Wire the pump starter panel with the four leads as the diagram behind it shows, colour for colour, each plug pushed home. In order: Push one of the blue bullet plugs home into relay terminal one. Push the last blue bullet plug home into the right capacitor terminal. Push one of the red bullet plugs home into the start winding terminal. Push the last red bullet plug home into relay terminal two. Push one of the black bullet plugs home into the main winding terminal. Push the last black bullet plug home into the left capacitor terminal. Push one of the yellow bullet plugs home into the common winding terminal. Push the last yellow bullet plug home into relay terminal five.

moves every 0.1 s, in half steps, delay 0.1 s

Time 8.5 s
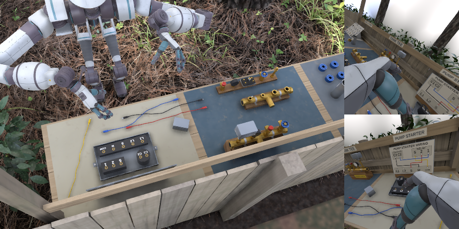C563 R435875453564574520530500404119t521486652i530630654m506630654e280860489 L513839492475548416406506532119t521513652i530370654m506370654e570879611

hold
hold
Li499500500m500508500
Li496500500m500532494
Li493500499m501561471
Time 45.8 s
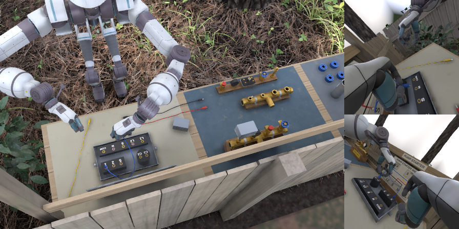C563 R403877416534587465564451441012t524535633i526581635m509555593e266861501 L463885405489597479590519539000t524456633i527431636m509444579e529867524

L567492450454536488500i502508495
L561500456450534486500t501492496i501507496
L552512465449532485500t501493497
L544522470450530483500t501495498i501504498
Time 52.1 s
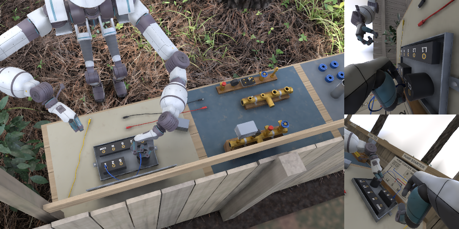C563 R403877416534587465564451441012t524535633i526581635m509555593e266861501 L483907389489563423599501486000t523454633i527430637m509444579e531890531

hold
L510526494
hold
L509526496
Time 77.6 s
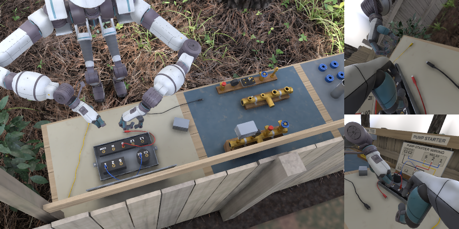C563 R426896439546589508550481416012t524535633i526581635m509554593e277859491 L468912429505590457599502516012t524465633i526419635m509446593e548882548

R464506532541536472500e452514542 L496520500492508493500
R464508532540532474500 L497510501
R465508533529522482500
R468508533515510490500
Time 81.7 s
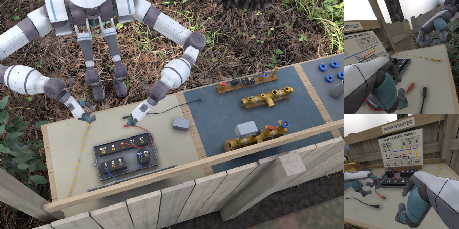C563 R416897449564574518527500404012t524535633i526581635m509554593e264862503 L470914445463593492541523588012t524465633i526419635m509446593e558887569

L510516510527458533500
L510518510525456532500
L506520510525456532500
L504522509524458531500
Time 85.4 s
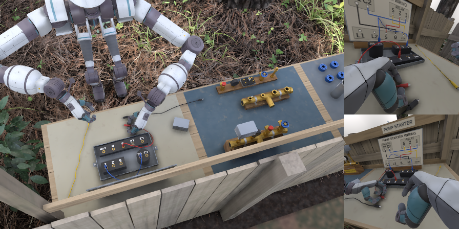C563 R416898449564574518527500404012t524535633i526581635m509554593e264862503 L462927443433574498497500600007t525461633i526422635m509446593e555897569

Lt499499501i500501500
Lt500496500i501505500
Lt500496500
Lt499496500i500505500
Li500505500
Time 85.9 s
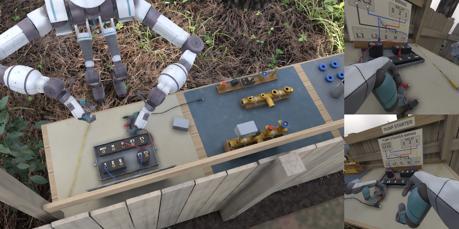C563 R416898449564574518527500404012t524535633i526581635m509554593e264862503 L462927443433574498497500600002t525458633i527427635m509446593e555897569

Lt499497500i500505500
Lt499497500i500502500
Lt500498499i501503499m500500499
Lt500497498i501504498m500500497
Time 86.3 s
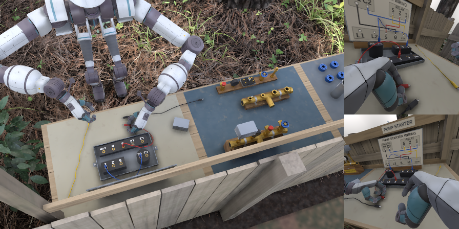C563 R416898449564574518527500404012t524535633i526581635m509554593e264862503 L462927443433574498497500600000t525457633i527430636m509446593e555897569

Lm500501496
Lt499496499m500500496
Li500504498m500500496
Lt500495498m500500497
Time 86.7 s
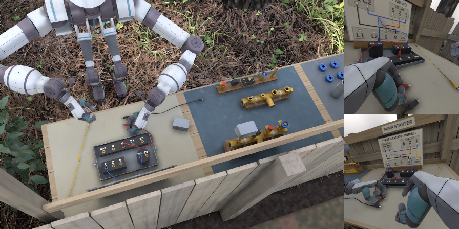C563 R416898449564574518527500404012t524535633i526581635m509554593e264862503 L462927443433574498497500600000t525457633i528431635m509446589e555897569

Li501505498m500500497
Lt500494497i501506497m500500497
hold
Lt500493497i501507497m500499497
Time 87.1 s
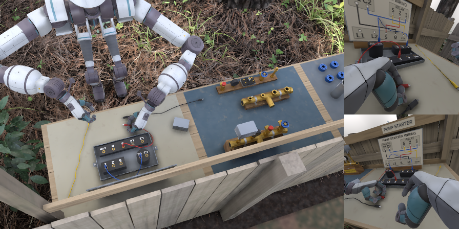C563 R416898449564574518527500404012t524535633i526581635m509554593e264862503 L462927443433574498497500600000t525457633i527431635m509446584e555897569

hold
Lt500492497i501508496m500499497
hold
Li502508496m500499497
hold
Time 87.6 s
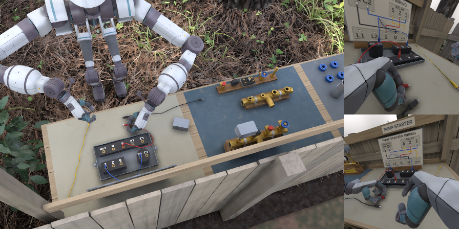C563 R416898449564574518527500404012t524535633i526581635m509554593e264862503 L462927443433574498497500600000t525456633i527431635m509444580e555897569

hold
L499480497493506492500
L498456495486514483500
L496432486479522472500e501458469
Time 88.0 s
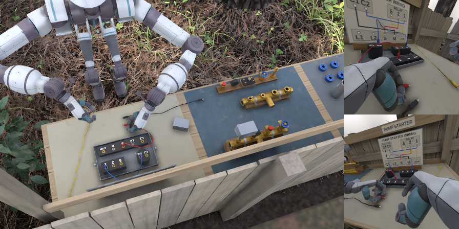C563 R416898449564574518527500404012t524535633i526581635m509554593e264862503 L462923442437578497501505600000t525456633i528431636m509444579e555895568

L493428480475530463500t500494497i500506497e497450457
L490426469472536459500t500495498i500505497e487450445
L487430461474540460500t500496498i500504498e479454435
L484434450476542461500e470454426
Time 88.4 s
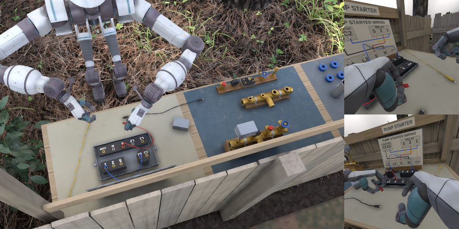C563 R416898449564574518527500404012t524535633i526581635m509554593e264862503 L461909436459591494528519594000t524456633i527431636m509444579e553886557

L485436441477544462500t501495498
L482438430480548466500i501505497
L478444421483550470500t501493497i501506496
L473452412480552475500i502507496
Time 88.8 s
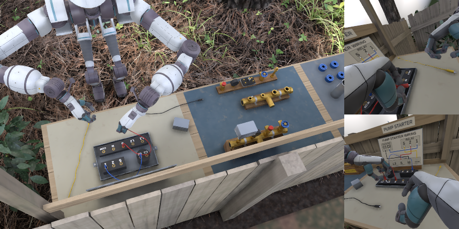C563 R416898449564575518527500404012t524535633i526581635m509554593e264862503 L458897422480598490562520576000t525457633i527431636m509444579e543877539

L474460408477554483500t501492496
L475470408473554487500t501491496i502508496
L476480411467552489500e416488428
L479490419462550490500e423494441
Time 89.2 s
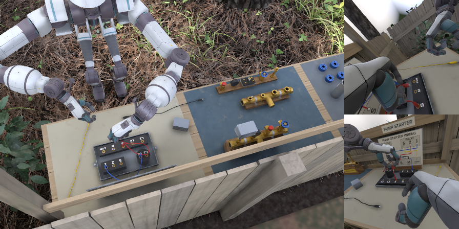C563 R416898449564575518527500404012t524535633i526581635m509554593e264862503 L453890402485597479587523543000t525456633i528431636m509444579e525874522

L480496425459548491500e428500453
L483508436455544491500e439510461
L485514441453540490500e448512471
L487522449451538489500e457518478
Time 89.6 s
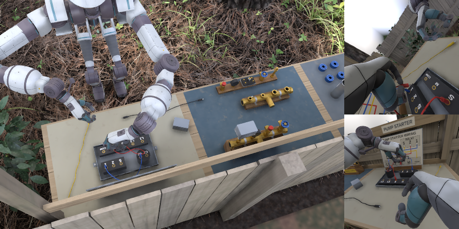C563 R416898449564574518527500404012t524535633i526581635m509554593e264862503 L449891387480588457597524505000t525456633i528431636m509444579e511875513

L488526456450536486500t501493497i500507496e465520485
L492532466449534485500t501496498i500505497m500500499e477528492
L492536473451532484500t500496498i500505498e484532500
L496546482466522490500t500495498e488532500
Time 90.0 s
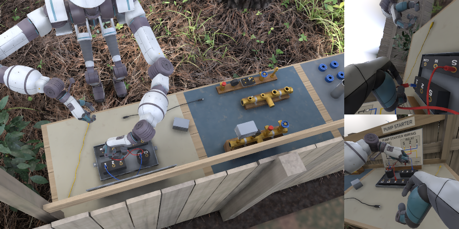C563 R416898449564574518527500404012t524535633i526581635m509554593e264862503 L447897379474571434596510474000t525456633i527431636m509444578e505880511

L498544487484510496500m500500501
L499532493
L499512497
hold
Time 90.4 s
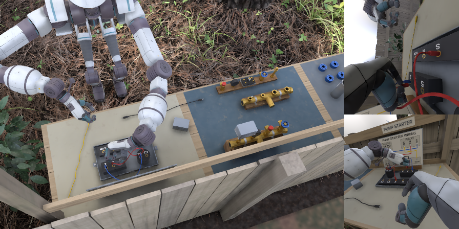C563 R416898449564574518527500404012t524535633i526581635m509554593e264862503 L446903377473567431595507469000t524456633i527431636m509444579e504884511

L499500502
hold
L500502500
hold
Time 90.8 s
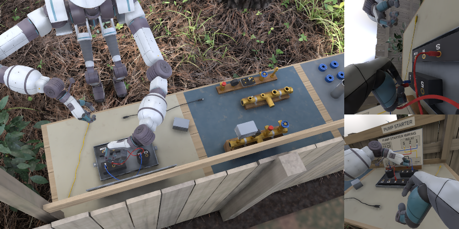C563 R416898449564574518527500404012t524535633i526581635m509554593e264862503 L446903377473567431595507469000t524456633i527431636m509444579e504884511

hold
L500502500497500498500
L501504503490500497500
L503508504488500498500
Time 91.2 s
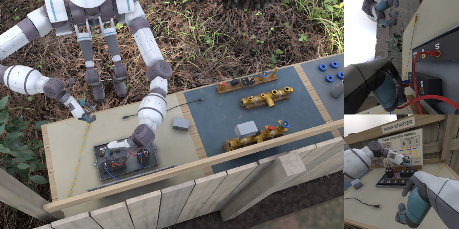C563 R416898449564574518527500404012t524535633i526581635m509554593e264862503 L446903377474565429595504469000t524456633i527431636m509444579e505885512

L503510504486500497500
L501510503483500497500
L501510503483500497500
L501508503488500498500
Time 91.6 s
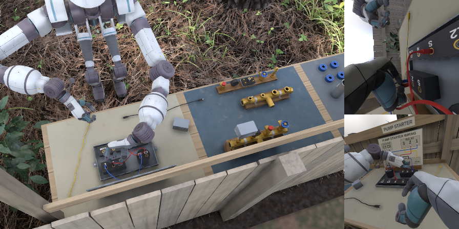C563 R416898449564574518527500404012t524535633i526581635m509554593e264862503 L447906378475558422595499469000t524456633i527431636m509444579e508890515

L502502501492500498500
L500504500
L500502500498500499500
hold
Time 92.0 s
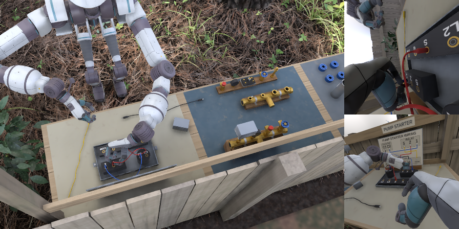C563 R416898449564574518527500404012t524535633i526581635m509554593e264862503 L447906378476555420595497469000t524456633i527431636m509444579e509892516

hold
L500500500
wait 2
L500504500
L500506500
L500508500
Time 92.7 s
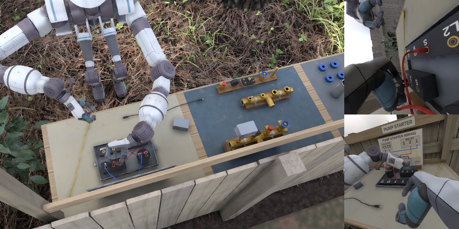C563 R416898449564574518527500404012t524535633i526581635m509554593e264862503 L447906378476555420595496469000t524456633i527431636m509444579e509892516

L500506500
L500508500
L500508500
L500508500t501494498i501506497
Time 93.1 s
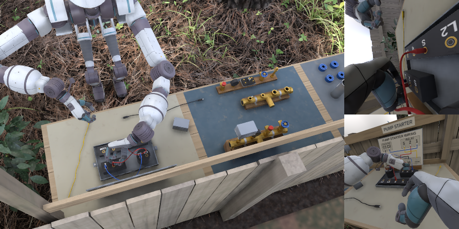C563 R416898449564574518527500404012t524535633i526581635m509554593e264862503 L447907378476555420595496469000t524456633i527431636m509444579e509893517

Lt501493497i501507496
L501506498i502508496
Lt502492496i502509495
Lt502491496
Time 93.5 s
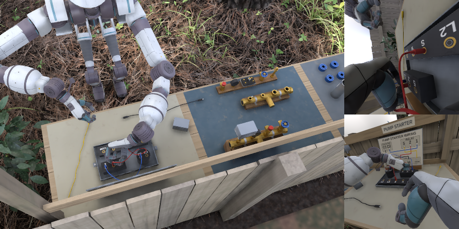C563 R416898449564574518527500404012t524535633i526581635m509554593e264862503 L447908378476555420595496469000t523456633i527431636m509444579e509893517

Lm500500499
hold
hold
hold
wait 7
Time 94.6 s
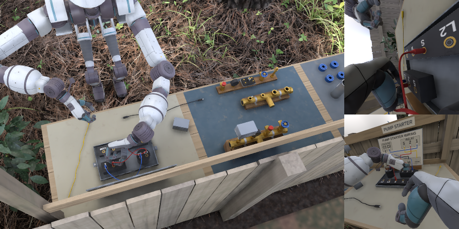C563 R416898449564574518527500404012t524535633i526581635m509554593e264862503 L446908378476555420595496469000t523456633i528431636m509444578e509893517

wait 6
L501508498t502488495i502512493m500501501
L504512497t504481490i504519488m500501502
L505516496t505474485i505525482
L506516497m500499500
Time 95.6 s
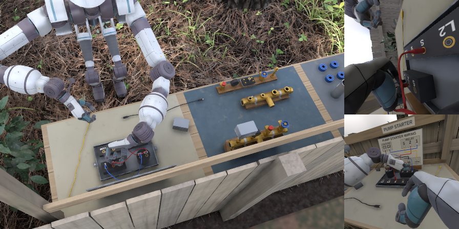C563 R416897449564574518527500404012t524535633i526581635m509554593e264862503 L446909378476555420595497469000t523455633i527430637m509445580e509893516

L506518497t505474485i506526481
L508520498
L508520498i506527481m500500499
L506522497
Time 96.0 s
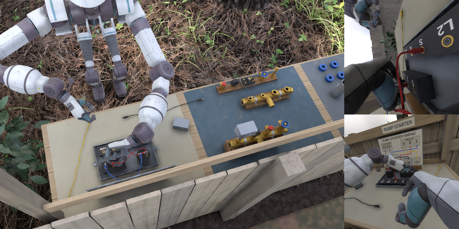C563 R416897449564574518527500404012t524535633i526581635m509554593e264862503 L446909378476554420595497469000t522454633i527430637m509444579e508894516

hold
L506522497
hold
hold
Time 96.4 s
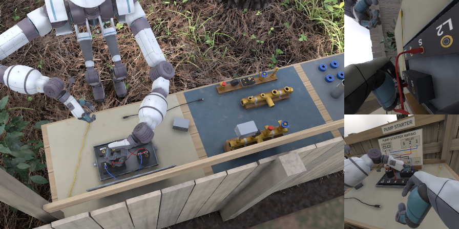C563 R416897449564574518527500404012t524535633i526581635m509554593e264862503 L446909378476554420595497469000t522454633i527430637m509444579e508894516

L509522496
L511524497
L512524495
L514524496
hold
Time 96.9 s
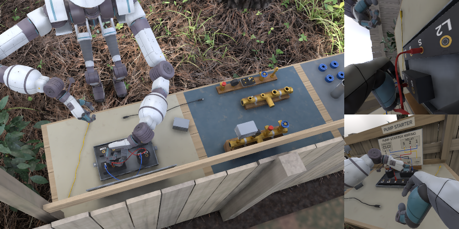C563 R416897449564574518527500404012t524535633i526581635m509554593e264862503 L447910377475554420595497469000t521454633i527430637m509444579e508894517

hold
hold
L512520495
Le503498502
L514522496
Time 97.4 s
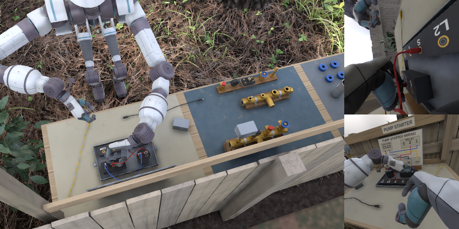C563 R416897449564574518527500404012t524535633i526581635m509554593e264862503 L447910377475554420595497469000t521453633i527430637m509444578e508894517

L515522494
hold
hold
L509516496t506478486i506525482m500500501
